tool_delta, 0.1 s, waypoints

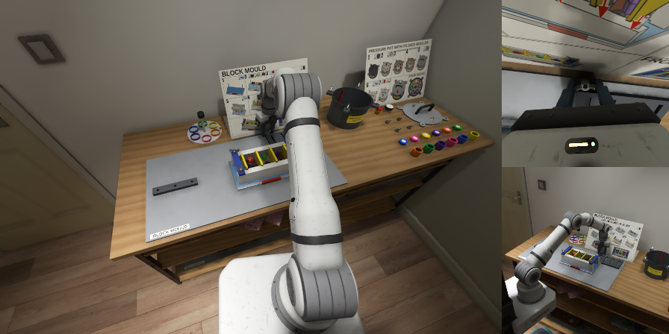R 80 654 752, 0 100 -1, 86 0 51, 40. Base. Camera 678, 0 77 63, 100 0 0

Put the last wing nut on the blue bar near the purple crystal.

R486504460501501500494 B501500500
